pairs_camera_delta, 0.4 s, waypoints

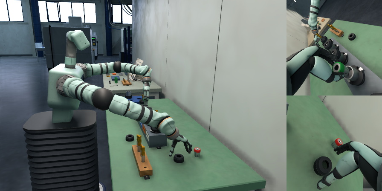R 179 279 1001, 0 96 26, 93 -9 34, 81, tips 13 -11 103, 20 89 104, 5 90 105. L 18 24 1410, -1 97 26, -13 -26 96, 25, tips 13 -19 105, 21 -56 106, 5 -57 105. Camera 576, 1 -97 -26

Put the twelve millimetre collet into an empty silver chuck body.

R: position x=+0 y=-1 z=+3 thumb thumb_x=+0 thumb_y=+0 thumb_z=+0 index index_x=+0 index_y=-1 index_z=+0 middle middle_x=+0 middle_y=+0 middle_z=+0 | L: position x=+0 y=+0 z=+2 grip=-16 thumb thumb_x=+2 thumb_y=-23 thumb_z=-7 index index_x=-3 index_y=+13 index_z=-4 middle middle_x=+0 middle_y=+10 middle_z=-3
